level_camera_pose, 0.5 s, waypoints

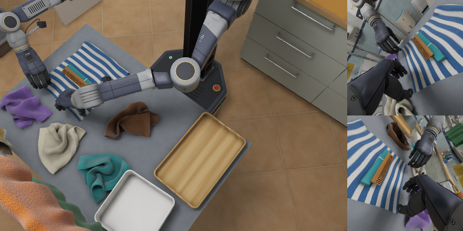R -516 1042 580, -12 98 -13, 62 -3 -78, 45, tips 15 16 124, 21 77 126, 4 77 125, -13 77 122, -27 80 109. L -373 1043 449, -16 97 -16, 81 3 -59, 45, tips 15 -17 124, 21 -77 125, 4 -77 125, -12 -77 122, -28 -79 110. Base. Camera 1099, 0 93 37, 100 0 0
R371761395488598487562497422045t500500500i500500500m500500500r500500500l500500500 L407761362484597484581503441045t500500500i500500500m500500500r500500500l500500500 B500500500

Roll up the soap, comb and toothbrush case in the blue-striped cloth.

R369764393488597481577497436046i500501500r500501500 L404764364484597483581503442046r500499500l500499500
